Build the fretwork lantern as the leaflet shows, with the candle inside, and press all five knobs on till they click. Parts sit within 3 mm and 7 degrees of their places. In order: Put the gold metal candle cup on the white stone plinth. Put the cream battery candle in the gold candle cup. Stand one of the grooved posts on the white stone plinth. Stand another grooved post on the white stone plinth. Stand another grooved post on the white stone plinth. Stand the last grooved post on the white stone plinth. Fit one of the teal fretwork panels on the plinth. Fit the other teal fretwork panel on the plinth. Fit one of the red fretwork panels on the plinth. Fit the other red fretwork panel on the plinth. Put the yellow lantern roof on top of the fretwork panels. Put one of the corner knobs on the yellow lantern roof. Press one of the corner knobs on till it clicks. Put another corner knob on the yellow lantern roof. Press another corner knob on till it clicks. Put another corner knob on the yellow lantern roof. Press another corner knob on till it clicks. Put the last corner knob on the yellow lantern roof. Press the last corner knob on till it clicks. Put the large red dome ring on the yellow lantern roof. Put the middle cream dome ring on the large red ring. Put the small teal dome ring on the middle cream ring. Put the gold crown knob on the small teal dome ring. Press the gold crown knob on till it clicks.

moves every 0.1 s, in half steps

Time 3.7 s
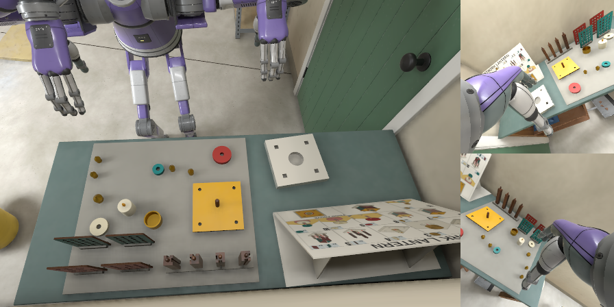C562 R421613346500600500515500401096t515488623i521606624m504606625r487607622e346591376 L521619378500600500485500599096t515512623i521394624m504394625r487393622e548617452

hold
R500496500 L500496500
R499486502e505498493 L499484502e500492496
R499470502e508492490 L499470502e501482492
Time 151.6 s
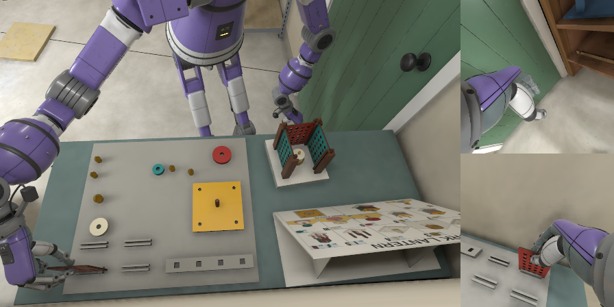C562 R414659260542591498506495400004t515537625i524555626m506556625r490540566e405631357 L579777431492600502403492524040t515481624i521426625m504426625r488425622e580658453

Rt500505500m500495500
Rt500500499i500500499m500495500
Rt500507498i499497499m500499499
Rt501515495i498493498m500497497r500500497
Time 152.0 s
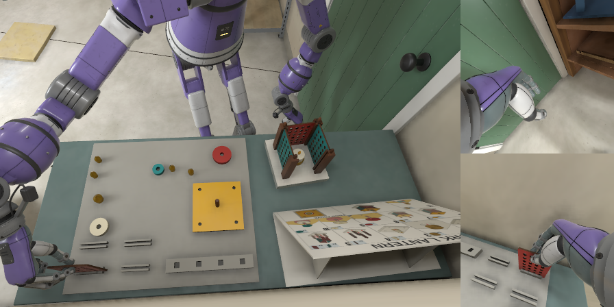C562 R414659260542591498506495400001t515538625i524553626m506553625r490540566e405631357 L579777431492600502403492524040t515481624i521426625m504426625r488425622e580658453

Rt502522491i498490496m499494495
Ri497489495m499492495r500500497
R500498500t502520492i497488495m499491496r500500497
R500496500
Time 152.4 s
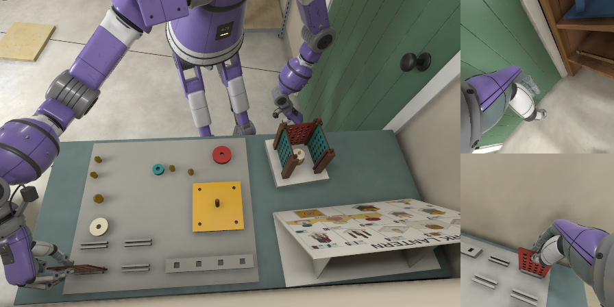C562 R414659260542591498506495400000t515539624i524553626m506553625r490540562e405631357 L579777431492600502403492524040t515481624i521426625m504426625r488425622e580658453

R500490500r500500497
R500484500r500501497
R500484500
Rr500501497
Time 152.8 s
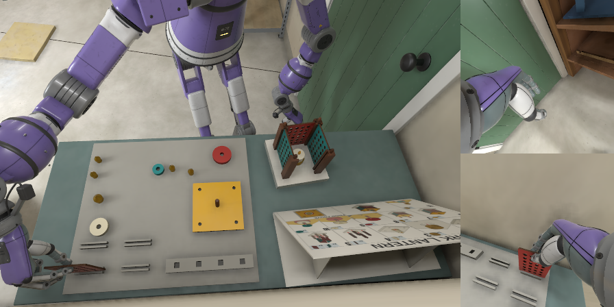C562 R414657261542591498506495400000t515539624i524552626m506553625r490541558e405630357 L579776431492600502403492524040t515481624i521426625m504426625r488425622e580658453

hold
hold
R500488500r500501499
R504476501
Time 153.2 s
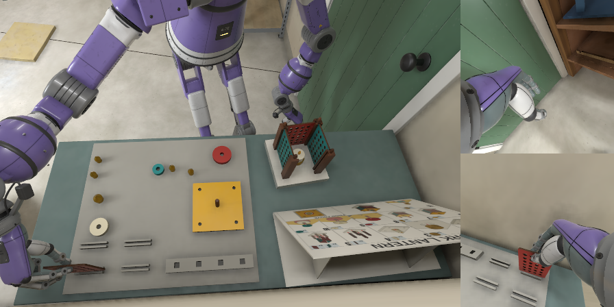C562 R414655260542591498506495400000t515539624i524552626m506553625r490542556e404630356 L579776431492600502403492524040t515481624i521426625m504426625r488425622e580658453

R520470510
R543474522500498500500
R568474534
R586470543500498500500
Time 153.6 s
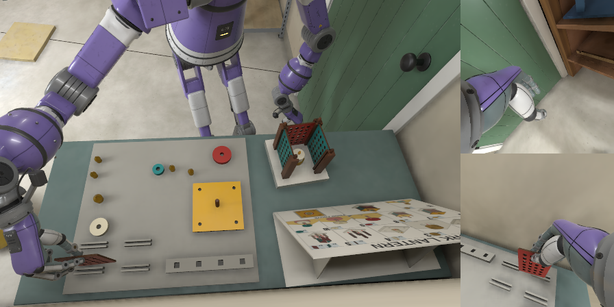C562 R425649265542591497506494400000t515539624i524552626m506553625r490543556e403632360 L579776431492600502403492524040t515481624i521426625m504426625r488425622e580658453

R592468545
R597468546502496500500
R594468545
R597468546502496498500
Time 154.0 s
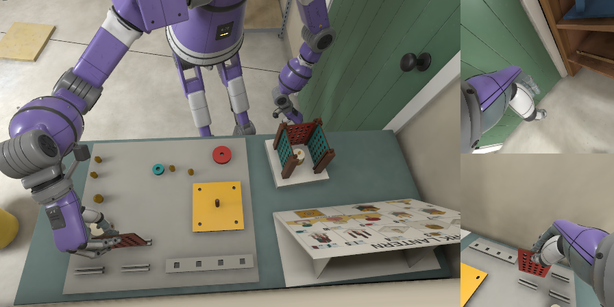C562 R445642275541591499508495400000t515539624i524552626m506553625r490543556e404636363 L579776431492600502403492524040t515481624i521426625m504426625r488425622e580658453

R597466548e515512495
R592466545e518508486
R592466545500496500500e519504480
R594466545
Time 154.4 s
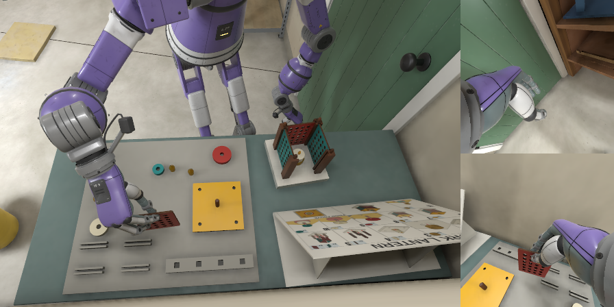C562 R464635285542591499510495401000t515539624i524552626m506553625r490543556e407638361 L578777431492600502403492524040t515481624i521426625m504426625r488425622e580658453

R594466545502496498500
R595464547
R595466547
R594466545500496500500
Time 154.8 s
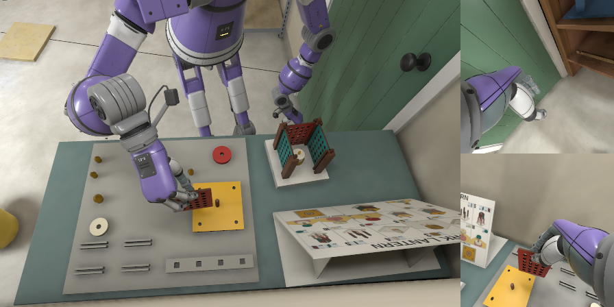C562 R484628295542591500511495401000t515539624i524552626m506553625r490543556e413636353 L579776431492600502403492524040t515481624i521426625m504426625r488425622e580658453

R594466545
R594464545
R597466546502496498500e573482447
R595466547e559462448
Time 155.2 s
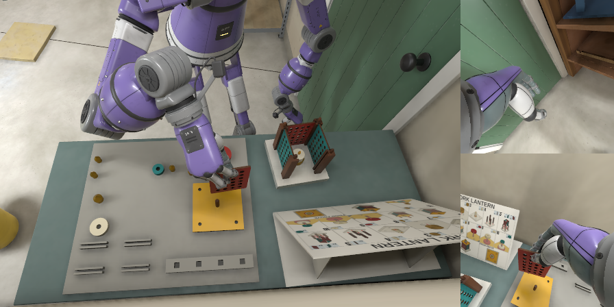C562 R504621304542591502513495401000t515539624i524552626m506553625r490543556e427634342 L579776431492600502403492524040t515481624i521426625m504426625r488425622e580658453

R595468547e553444445
R595470547500498500500e553436447
R595474547502496500500e560436452
R595472547e567432456
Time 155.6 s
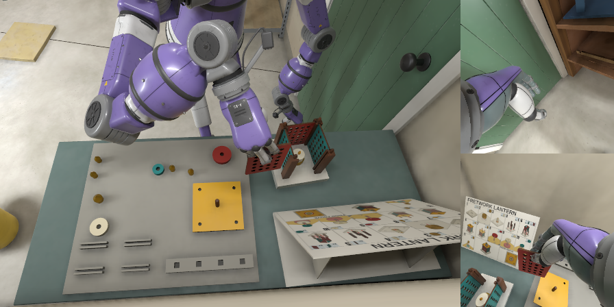C562 R524615314542591502514496401000t515539624i524552626m506553625r490543556e439621331 L579777431492600502403492524040t515481624i521426625m504426625r488425622e580658453

R597478548502496498500e572430464
R599482548e576428471
R597494546e582446482
R595506547500498500500e591472495
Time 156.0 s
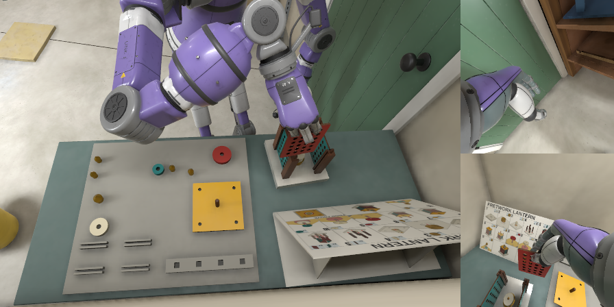C562 R544613324543590503516496401000t515539624i524552626m506553625r490543556e455607324 L578777431492600502403492524040t515481624i521426625m504426625r488425622e580658453

R581528541500496500500e576504506
R561544531e551522511
R536550517e524528510
R516540507e503524506
